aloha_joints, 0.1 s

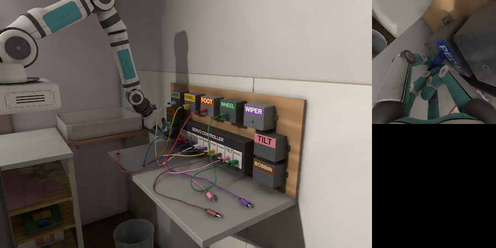R joints -14 52 114 23 -23 81, 636 103 56, 59 -1 -81, -2 -100 0, 19, tips 0 -22 145, -20 6 98, 13 10 145, -10 10 147, 9 3 130. Torso joints 828. Base. Camera 68 -1002 415, 51 83 -24, 85 -53 -2
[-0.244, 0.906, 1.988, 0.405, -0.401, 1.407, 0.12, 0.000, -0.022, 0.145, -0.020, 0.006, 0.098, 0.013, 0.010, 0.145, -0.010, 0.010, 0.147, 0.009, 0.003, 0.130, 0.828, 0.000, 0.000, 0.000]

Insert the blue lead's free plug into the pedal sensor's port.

[-0.249, 0.906, 1.989, 0.403, -0.397, 1.412, 0.12, 0.000, -0.020, 0.146, -0.020, 0.006, 0.099, 0.003, 0.017, 0.147, -0.005, 0.015, 0.145, 0.010, 0.003, 0.130, 0.828, 0.000, 0.000, 0.001]
